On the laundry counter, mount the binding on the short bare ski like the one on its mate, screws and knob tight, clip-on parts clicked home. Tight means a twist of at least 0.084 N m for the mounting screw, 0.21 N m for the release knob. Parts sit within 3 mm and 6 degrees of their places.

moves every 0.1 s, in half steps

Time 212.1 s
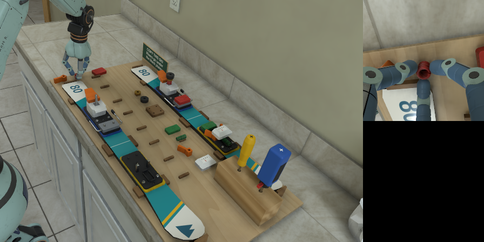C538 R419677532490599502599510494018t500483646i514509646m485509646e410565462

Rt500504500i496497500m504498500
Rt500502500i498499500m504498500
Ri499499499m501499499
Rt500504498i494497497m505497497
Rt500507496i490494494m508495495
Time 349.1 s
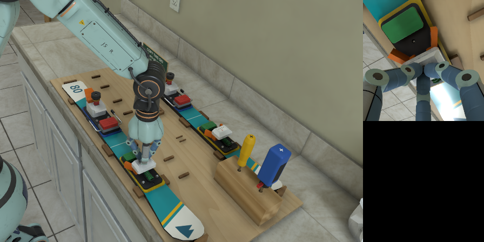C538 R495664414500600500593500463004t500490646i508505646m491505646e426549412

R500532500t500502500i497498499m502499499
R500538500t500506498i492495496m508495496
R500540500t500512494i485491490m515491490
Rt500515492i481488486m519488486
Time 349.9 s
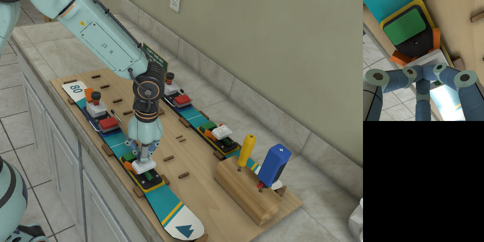C538 R494665414499600500593500463000t500493643i505503643m495503643e426550412

R504486499t500520487m525486479
R500488500t500518489i477486481m523487481
Rt500516490i479487483m521488483
Rt500514491i480488485m520489485
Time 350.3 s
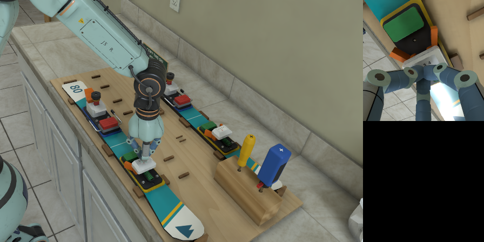C538 R495663414500600500593500463000t500494644i505503644m495503643e425549412

Rt500513492i482489487m518490487
R489490503500494500500t500509494i486491489m514492490
R466472511500482500500t500493500i502501498m498501498
R438472520500468500500t500473503i523513503m477513503
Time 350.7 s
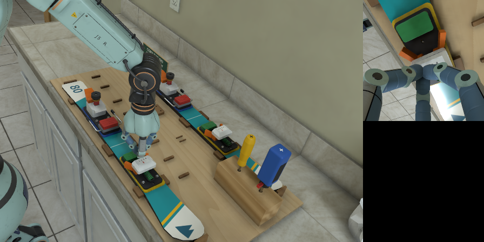C538 R490659416500600500596500472001t500490644i507503643m493503643e421547412

R412488528500456500500t500467503i530517503m470517503
R419512527500460500500t500474502m474515503
R453532515501476501500
R483534506501490501500i505503500m495503500
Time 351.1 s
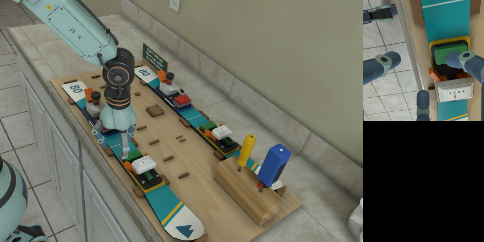C538 R476663420500600500600500495063t500460647i534519647m466519646e410544412

Rm499501500
R500504500
Rt500501500
hold
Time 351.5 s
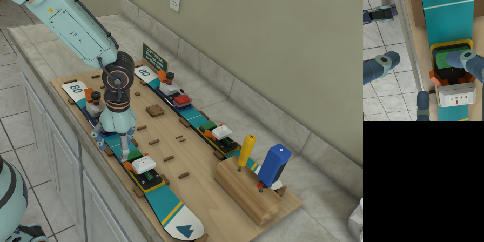C538 R476664420500600500600500495064t500460647i535520647m465520646e412544412

R503506500
R503518500
R503528500
R501530501
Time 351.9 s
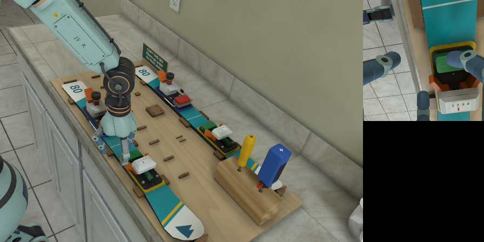C538 R476668420500600500600500495064t500460647i535520647m465520646e414545413

R501524501
R500516503
R501508504
R503502506
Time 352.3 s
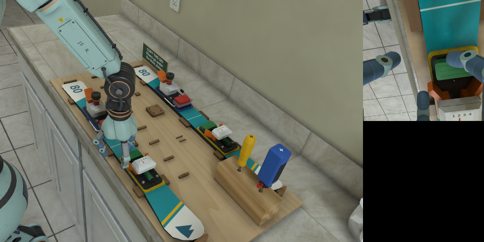C538 R477671421500600500600500495064t500460647i535520647m465520646e417546413

R503500506
R503500506
hold
hold
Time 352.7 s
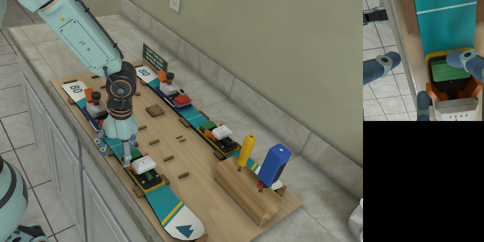C538 R477671422500600500600500495064t500460647i535520647m465520646e418546414

hold
R497498494
R496492493
R497484494
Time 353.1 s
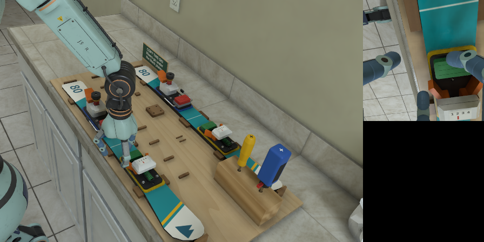C538 R477670421500600500600500495064t500460647i535520647m465520646e417546413

R499474496
R499464496
R497470497
R499486499
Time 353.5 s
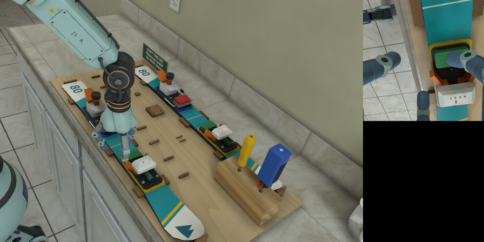C538 R476664420500600500600500495064t500460647i535520647m465520646e412544412

hold
hold
hold
R500476500t500488500i510506500m490506500
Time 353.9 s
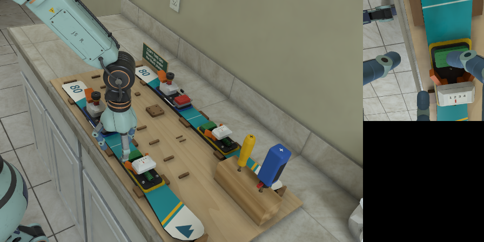C538 R476663420500600500600500495064t500460647i535520647m465520646e412544412

R500450500t500476500i520512500m480512500
R496422499t500466500i529517500m471517500
R490404493t500472501i528517500m472517500
R472408480i519511499m481511499
